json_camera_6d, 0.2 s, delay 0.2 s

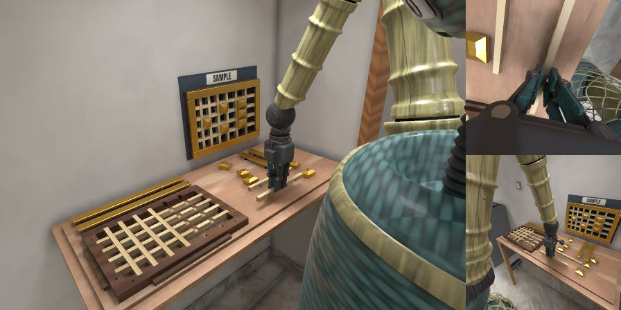R 146 93 910, 3 91 40, 66 29 -69, 11. Camera 533, -3 -91 -41
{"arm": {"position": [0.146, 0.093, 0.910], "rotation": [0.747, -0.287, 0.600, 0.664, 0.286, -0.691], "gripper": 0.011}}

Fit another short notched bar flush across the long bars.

{"arm": {"position": [0.070, 0.091, 0.869], "rotation": [0.410, -0.381, 0.829, 0.912, 0.141, -0.386], "gripper": 0.000}}
